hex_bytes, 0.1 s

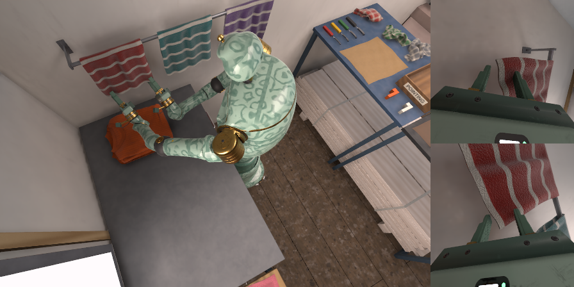R -329 921 715, -59 -57 58, 41 -82 -39, 49. L -515 931 636, -59 -57 57, 40 -82 -40, 49. Base. Camera 1996, 1 93 37, 100 -1 0

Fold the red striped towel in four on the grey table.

8008008008008008008DE8007FF8007F47FA8058DC800800800
